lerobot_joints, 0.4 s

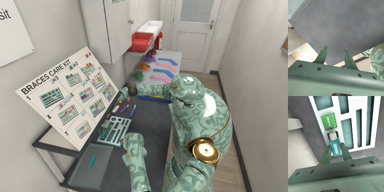R joints 99 21 -86 70 -130 109 -57, 623 -123 45, -1 1 -100, -95 32 1, 31. L joints 98 46 -73 130 139 -126 66, 409 170 124, -2 -2 -100, -88 -47 2, 50. Torso joints 194. Base. Camera 400 583 887, -6 -80 -60, -100 7 0
{"right_j1.pos": 99.2, "right_j2.pos": 20.6, "right_j3.pos": -86.4, "right_j4.pos": 70.2, "right_j5.pos": -130.1, "right_j6.pos": 108.7, "right_j7.pos": -56.6, "right_grip.pos": 29, "left_j1.pos": 98.3, "left_j2.pos": 46.5, "left_j3.pos": -73.3, "left_j4.pos": 129.9, "left_j5.pos": 139.5, "left_j6.pos": -126.3, "left_j7.pos": 66.0, "left_grip.pos": 46, "t1.pos": 193.9, "forward.pos": 0.0, "left.pos": 0.0, "turn_left.pos": 0.0}

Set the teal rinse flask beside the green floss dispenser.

{"right_j1.pos": 99.1, "right_j2.pos": 20.4, "right_j3.pos": -86.4, "right_j4.pos": 69.8, "right_j5.pos": -130.4, "right_j6.pos": 108.2, "right_j7.pos": -56.6, "right_grip.pos": 26, "left_j1.pos": 98.3, "left_j2.pos": 46.5, "left_j3.pos": -73.2, "left_j4.pos": 129.9, "left_j5.pos": 139.5, "left_j6.pos": -126.3, "left_j7.pos": 65.9, "left_grip.pos": 46, "t1.pos": 193.9, "forward.pos": 0.0, "left.pos": 0.1, "turn_left.pos": 0.0}
